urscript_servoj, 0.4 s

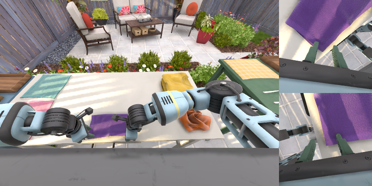R joints 94 12 -105 111 -114 64 14, 312 63 818, -4 27 -96, 100 1 -4, 55. L joints 106 69 -119 139 -121 63 24, 311 260 841, 10 -11 -99, -80 -60 -1, 38. Torso joints 453. Base. Head 0 52. Camera 162 0 1361, 62 0 -78, 0 -100 0
servoj([1.6429, 0.2044, -1.8323, 1.9341, -1.9838, 1.1092, 0.2375]) # right
rq_move(127) # right
servoj([1.8577, 1.1961, -2.0748, 2.4201, -2.1181, 1.0916, 0.4133]) # left
rq_move(168) # left
set_torso([0.453])
set_base([0.000, 0.000, 0.0000])
set_head([-0.0013, 0.8990])

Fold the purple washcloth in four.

servoj([1.6506, 0.2010, -1.8415, 1.9633, -2.0345, 1.1240, 0.2724]) # right
rq_move(150) # right
servoj([1.8441, 1.2588, -2.1065, 2.4209, -2.1374, 1.0034, 0.1032]) # left
rq_move(177) # left
set_head([0.0013, 0.8983])
